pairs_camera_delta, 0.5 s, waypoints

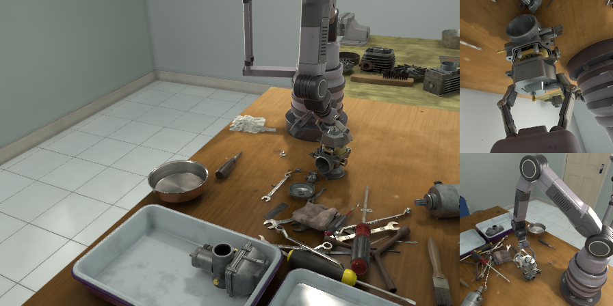R 277 -53 1070, 47 48 74, -67 -34 66, 66. Camera 628, -5 -87 -50

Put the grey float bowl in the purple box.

position x=-46 y=-6 z=-38 rotation rx=+0.7 ry=+14.0 rz=+8.2 grip=-14
